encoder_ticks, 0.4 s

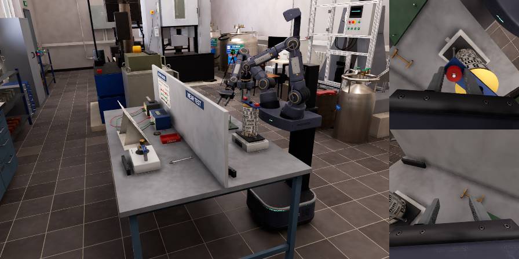R joints 60 32 60 132 16 -10 105, 470 -158 249, 67 47 -57, 57 -82 0, 59. L joints -70 30 -44 103 3 65 66, 371 26 322, 0 0 -100, -62 78 0, 38. Torso joints 577. Base. Camera 1308 1755 848, -29 -89 -36, -95 32 -4
2735,2414,2728,3546,2230,1933,3241,59,1256,2385,1552,3216,2078,2785,2794,38,577,0,0,2048

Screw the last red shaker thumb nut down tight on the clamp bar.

2735,2415,2727,3546,2230,1932,3240,59,1158,2446,1395,3221,2185,2790,3265,38,578,0,0,2048
